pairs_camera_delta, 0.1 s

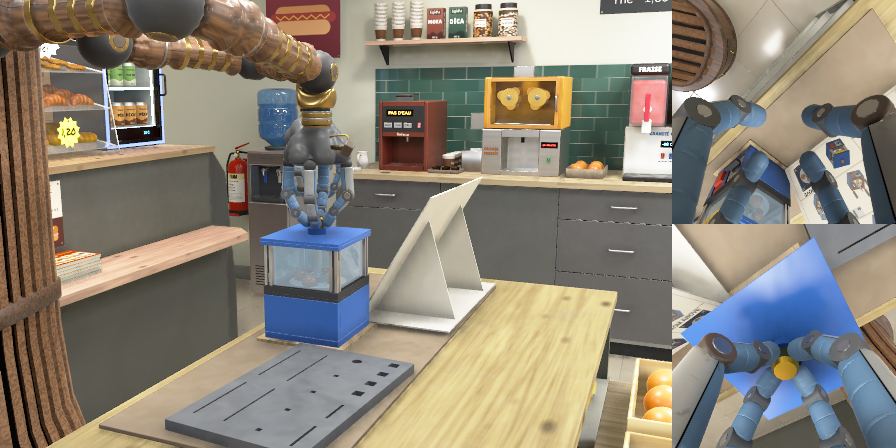R -36 -11 1451, 0 98 18, -98 -3 21, 20, tips 0 -19 177, 21 -2 178, 3 21 178, -19 2 178. L -53 -82 1754, 0 98 18, 41 -16 90, 56, tips 0 38 179, 38 0 179, 0 -38 179, -38 0 179. Base. Camera 493, -1 -98 -18

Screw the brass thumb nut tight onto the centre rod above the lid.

R: position x=-1 y=-1 z=+0 rotation rx=+0.1 ry=+22.6 rz=+4.2 grip=-14 thumb thumb_x=+0 thumb_y=+24 thumb_z=-16 index index_x=-36 index_y=+4 index_z=-25 middle middle_x=-5 middle_y=-34 middle_z=-24 ring ring_x=+34 ring_y=-4 ring_z=-24 | L: position x=+0 y=+0 z=+0 grip=+1 thumb thumb_x=+0 thumb_y=+0 thumb_z=+0 index index_x=+0 index_y=+0 index_z=+0 middle middle_x=+0 middle_y=+0 middle_z=+0 ring ring_x=+0 ring_y=+0 ring_z=+0 | base forward=+0 left=+0 turn_left=+0.0
